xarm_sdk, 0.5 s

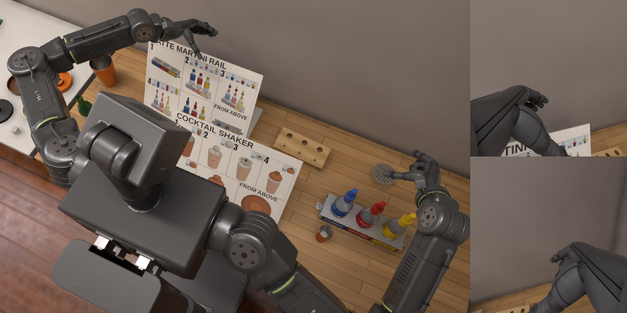R 400 -455 442, 38 66 -64, 87 -50 -1, 59, tips 13 -10 103, 13 87 105, 6 36 62, -8 34 56, -18 33 50. L 583 147 375, 0 -76 -65, -100 0 0, 81, tips 13 10 103, 18 -89 104, 3 -90 105, -11 -90 102, -23 -88 86. Base. Camera -84 -248 1243, 38 17 -91, 41 -91 0
right.set_servo_cartesian([399.8, -454.6, 442.1, -179.5, -49.9, 59.6])
right.set_gripper_position(621)
right.move_thumb(12.7, -10.0, 103.3)
right.move_index(12.6, 86.6, 104.6)
right.move_middle(5.7, 36.4, 62.3)
right.move_ring(-8.0, 33.7, 55.7)
right.move_little(-18.3, 33.1, 49.9)
left.set_servo_cartesian([582.6, 147.2, 374.5, -180.0, -49.8, -90.2])
left.set_gripper_position(850)
left.move_thumb(12.9, 10.3, 103.3)
left.move_index(17.9, -89.4, 104.1)
left.move_middle(3.5, -89.8, 105.5)
left.move_ring(-10.9, -90.2, 102.4)
left.move_little(-23.5, -88.0, 85.6)
base.move(0.0, 0.0, 0.0)

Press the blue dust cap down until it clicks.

finish()
